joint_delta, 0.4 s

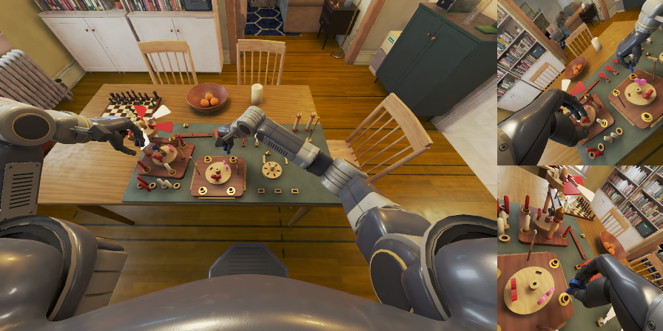R joints 8 54 -66 76 42 -63 15, 536 90 165, -2 4 -100, 73 68 2, 3, tips 15 38 124, 23 55 126, 6 55 125, -10 43 56, -22 42 51. L joints 86 63 -60 118 69 -90 8, 412 341 317, 0 0 -100, -98 17 0, 18, tips 15 -30 124, 24 -63 125, 7 -63 126, -10 -40 66, -21 -39 59. Torso joints 616. Base. Head 0 58. Camera 102 2 712, 53 0 -85, 0 -100 0

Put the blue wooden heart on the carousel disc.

R406502479432551576429497t502517493i498490496m500492495r500499500l500500500 L500499498501498501500500t500500500i500500500m500500500r500500500l499500500 T501 B500500500
